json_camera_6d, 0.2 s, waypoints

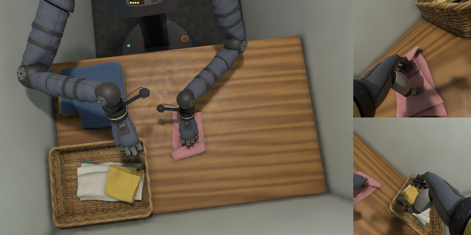R -142 78 903, 6 29 96, 30 91 -29, 65, tips 15 7 124, 21 87 125, 4 87 125, -13 88 121, -28 90 109. L 34 69 1146, 1 17 98, -11 -98 17, 65, tips 15 -7 124, 21 -87 125, 4 -87 125, -12 -83 122, -28 -85 110. Base. Camera 1169, 0 -10 -100
{"right": {"position": [-0.142, 0.078, 0.903], "rotation": [0.952, -0.305, 0.032, 0.301, 0.908, -0.292], "gripper": 0.065, "thumb": [0.015, 0.007, 0.124], "index": [0.021, 0.087, 0.125], "middle": [0.004, 0.087, 0.125], "ring": [-0.013, 0.088, 0.121], "little": [-0.028, 0.090, 0.109]}, "left": {"position": [0.034, 0.069, 1.146], "rotation": [-0.994, 0.107, -0.010, -0.107, -0.979, 0.175], "gripper": 0.065, "thumb": [0.015, -0.007, 0.124], "index": [0.021, -0.087, 0.125], "middle": [0.004, -0.087, 0.125], "ring": [-0.012, -0.083, 0.122], "little": [-0.028, -0.085, 0.110]}, "base": [0.000, 0.000, 0.000]}

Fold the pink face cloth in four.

{"right": {"position": [-0.142, 0.079, 0.904], "rotation": [0.952, -0.305, 0.032, 0.301, 0.908, -0.292], "gripper": 0.065, "thumb": [0.015, 0.007, 0.124], "index": [0.021, 0.087, 0.125], "middle": [0.004, 0.088, 0.125], "ring": [-0.013, 0.088, 0.121], "little": [-0.028, 0.090, 0.109]}, "left": {"position": [0.034, 0.072, 1.146], "rotation": [-0.994, 0.107, -0.009, -0.107, -0.980, 0.166], "gripper": 0.078, "thumb": [0.015, 0.003, 0.123], "index": [0.021, -0.092, 0.125], "middle": [0.004, -0.094, 0.125], "ring": [-0.012, -0.088, 0.122], "little": [-0.028, -0.089, 0.109]}, "base": [0.000, 0.000, 0.000]}
